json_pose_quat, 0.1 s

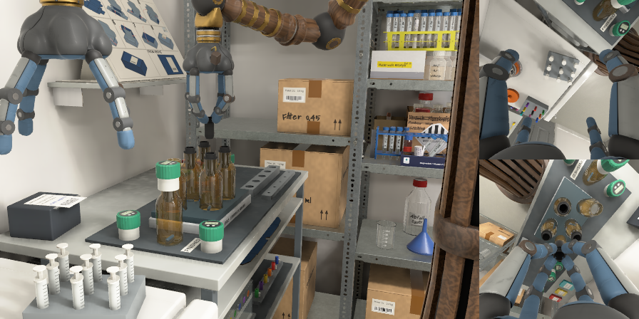R 544 -34 261, 0 -1 -100, 100 -6 0, 20, tips 0 -19 179, 20 0 178, 0 21 179, -20 0 179. L 476 452 291, 0 0 -100, -1 -100 0, 195, tips 0 110 179, 110 0 179, 0 -110 179, -110 0 179. Base. Camera -71 910 398, 48 -85 -22, -87 -49 1
{"right": {"position": [0.544, -0.034, 0.261], "rotation": [0.001, 0.728, 0.685, -0.003], "gripper": 0.020, "thumb": [0.000, -0.019, 0.179], "index": [0.020, 0.000, 0.178], "middle": [0.000, 0.021, 0.179], "ring": [-0.020, 0.000, 0.179]}, "left": {"position": [0.476, 0.452, 0.291], "rotation": [0.000, -1.000, 0.005, 0.001], "gripper": 0.195, "thumb": [0.000, 0.110, 0.179], "index": [0.110, 0.000, 0.179], "middle": [0.000, -0.110, 0.179], "ring": [-0.110, 0.000, 0.179]}, "base": [0.000, 0.000, 0.000]}

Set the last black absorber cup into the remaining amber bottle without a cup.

{"right": {"position": [0.550, 0.024, 0.253], "rotation": [0.002, 0.719, 0.695, 0.000], "gripper": 0.006, "thumb": [0.000, -0.014, 0.176], "index": [0.014, 0.000, 0.175], "middle": [0.000, 0.013, 0.175], "ring": [-0.012, 0.000, 0.175]}}
